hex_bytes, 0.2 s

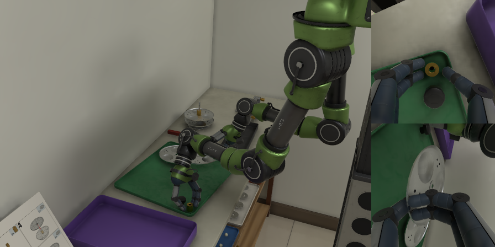R 107 843 1447, -82 42 -40, -38 -91 -18, 0, tips 0 -28 147, 12 -22 113, -12 -23 114. L 28 939 1213, 22 93 -30, -80 0 -60, 29, tips 0 24 145, 12 -22 147, -12 -22 147. Base. Camera 964, 1 45 89, 100 -2 0

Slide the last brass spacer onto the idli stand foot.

800800800800800800FFF8008008008008008008008008008127FB80C800800800D768007BE8028008418018008407FF800800800
